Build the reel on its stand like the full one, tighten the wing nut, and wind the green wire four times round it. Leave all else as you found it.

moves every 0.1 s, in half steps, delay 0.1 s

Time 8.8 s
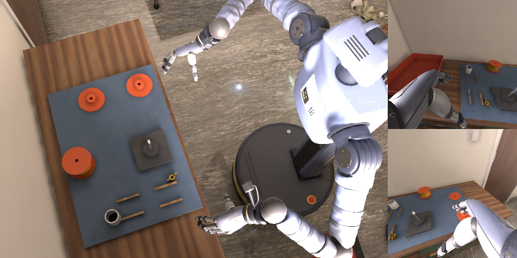C569 R488831433483579441404500527096t515488623i521606624m504606625r487607622l472604602e559815521 L515831311459578547576501565096t515512623i521394624m504394625r487393622l472396602e611842277

B552499488
B557499487
B557499489
B551500490
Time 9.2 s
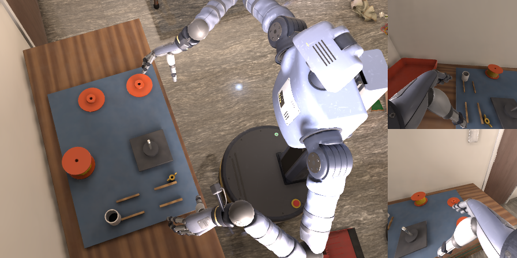C569 R465832434481579441405500531096t515488623i521606624m504606625r487607622l472604602e540815519 L487832310461579548578500562096t515512623i521394624m504394625r487393622l472396602e582842273

B542500491
B531500493
B516500495
hold
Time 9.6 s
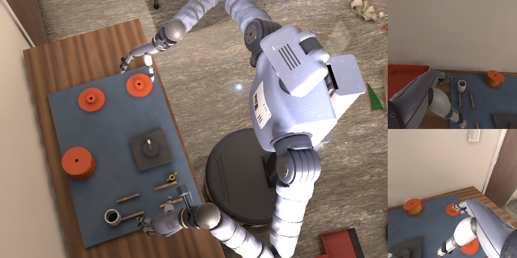C569 R448833434480579442405500533096t515488623i521606624m504606625r487607622l472604602e529815518 L468832310463579549580500560096t515512623i521394624m504394625r487393622l472396602e566842271

hold
hold
hold
hold
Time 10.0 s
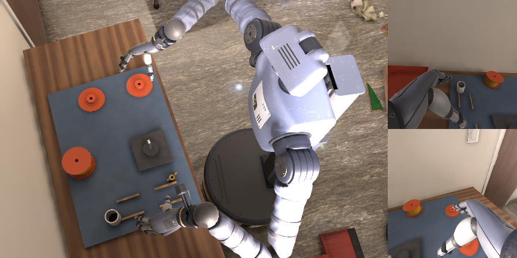C569 R450832434479579442406500533096t515488623i521606624m504606625r487607622l472604602e529815518 L470832310462579549580501560096t515512623i521394624m504394625r487393622l472396602e566842271

hold
hold
hold
hold
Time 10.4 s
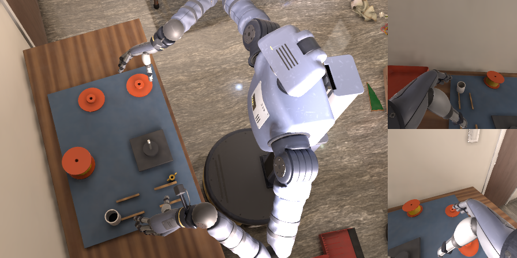C569 R450832434480579442406500533096t515488623i521606624m504606625r487607622l472604602e529815518 L469832310463579549580500560096t515512623i521394624m504394625r487393622l472396602e566842271

hold
Rm500498500
Ri498500500m500481499r500489501l500498501
Ri496500500m500456485r500458494l502476507
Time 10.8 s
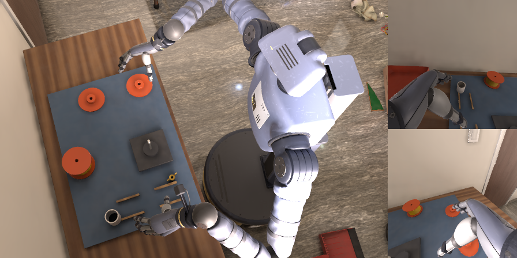C569 R449832434480579442406500533096t515488623i521606624m504605625r487606622l472604602e529815518 L469832310463579549580500560096t515512623i521394624m504394625r487393622l472396602e566842271

Ri495500500m502444462r502436467l506446496
Rm502457456r503448447l507438468
Ri498500500m502481468r502477454l504461454
Rr501496475l502488462
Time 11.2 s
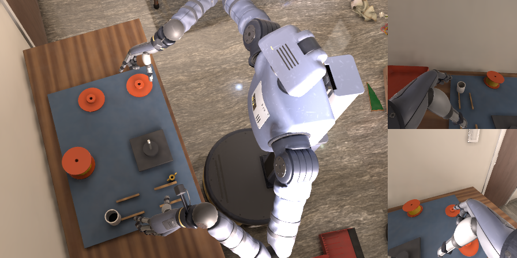C569 R449832434480579442406500533072t515488623i516604624m506545586r490540581l478542588e529815518 L469832310463579549580500560096t515512623i521394624m504394625r487393622l472396602e566842271

Rm500499494r500500493
Rt500501500i500499500m500500495r500500497l501500495
R491508500502502499500t500509501i499491501r500500498l500500498 L501512502
R473522500502506499500t500512501i500489501 L502530504
